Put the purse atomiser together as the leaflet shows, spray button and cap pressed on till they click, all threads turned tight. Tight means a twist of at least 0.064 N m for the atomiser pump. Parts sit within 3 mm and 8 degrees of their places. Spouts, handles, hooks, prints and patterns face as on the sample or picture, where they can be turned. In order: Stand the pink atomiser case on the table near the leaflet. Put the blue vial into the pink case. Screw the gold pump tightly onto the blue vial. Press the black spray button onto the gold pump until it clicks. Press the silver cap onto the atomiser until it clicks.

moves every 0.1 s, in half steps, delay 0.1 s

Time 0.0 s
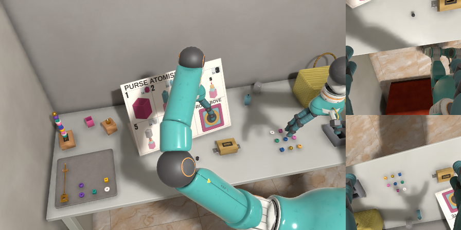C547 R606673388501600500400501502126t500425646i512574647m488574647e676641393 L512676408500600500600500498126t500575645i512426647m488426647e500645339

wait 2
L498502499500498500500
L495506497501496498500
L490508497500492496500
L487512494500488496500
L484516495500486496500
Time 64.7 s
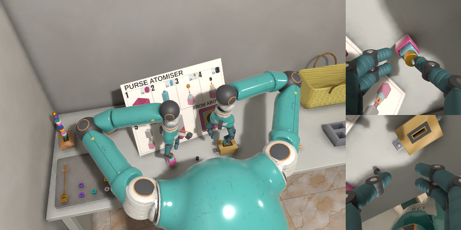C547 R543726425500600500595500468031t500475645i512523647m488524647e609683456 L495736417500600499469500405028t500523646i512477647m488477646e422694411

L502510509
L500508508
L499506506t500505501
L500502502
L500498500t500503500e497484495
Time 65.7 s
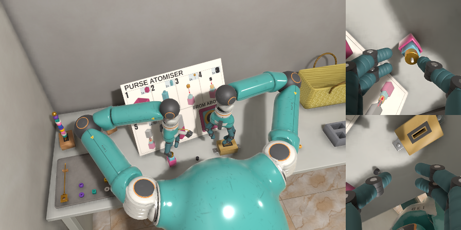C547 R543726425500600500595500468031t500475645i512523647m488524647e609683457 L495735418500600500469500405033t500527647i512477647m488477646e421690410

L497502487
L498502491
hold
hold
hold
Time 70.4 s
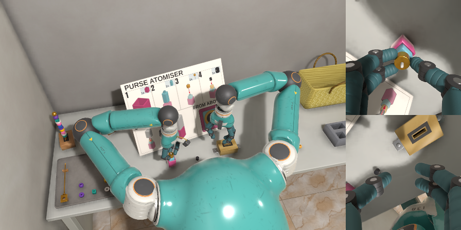C547 R542726425500600500595500468031t500475645i512523647m488524647e609683456 L493739414501600501450501413016t500518645i512484646m488486646e420693409

hold
Lt500504500i500495500m500494500
hold
hold
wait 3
L500480500t500509500i500491500m500491500
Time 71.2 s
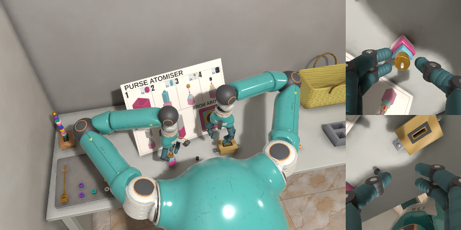C547 R542726425500600500595500468031t500475645i512523647m488524647e609683456 L493739414501600501450501413030t500524645i512477646m488477646e420693409

R498502500 L500462500t500518500i500482500m500482500
R486514497t500504499i500497499m500497499 L498458501500492500500t500524500i500476500m500476500
R470528495t500502500i500499500m500498500 L491464502498480501500t500527500i500473500m500473500
R450542494t500505499i500496499m500496499 L479478503491454502500e490474483
R438554492t500499500i500501500m500501500 L468490505487428503500e479480475
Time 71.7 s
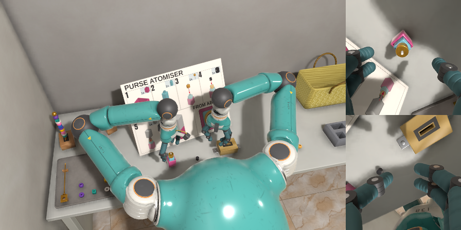C547 R538730424500600500595500468027t500477645i512522646m488522646e605684458 L492730414500600500461500408086t500552646i512449647m488449647e420688409

R434560491i500500501m500501500 L464496506487418503500e468488468
R436562491t500498501i500501501 L464500506487416501500e465494463
R454554493 L464502506486416497500m500499500e459496454
R474544496 L462504504487416495500e457500447
R490524498 L462506504487416495500e458500443
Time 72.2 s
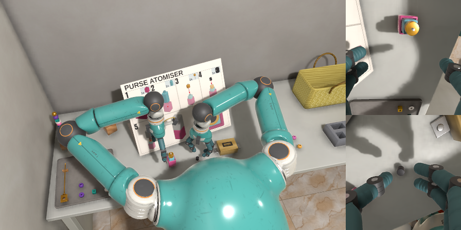C547 R523746422501600500595499468028t500477646i512522647m488522646e586694462 L482730416506599487537486408099t500559645i512443647m488442647e411685399

L462508504489416493500e456500434
R500500500 L462506504492416490500e458496424
L463508502493416488500
L465510502494418488500
L467512501496426489500
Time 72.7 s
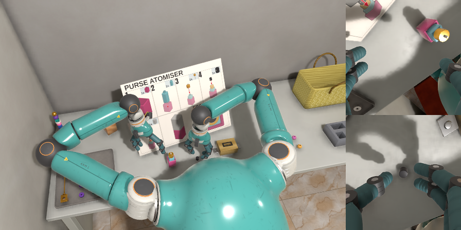C547 R522748422500600500595500468028t500477646i512522647m488522646e585696462 L473732417525596490590473464099t500559645i512443647m488442647e400685380

L482508500497456493500
hold
hold
R500500500
hold
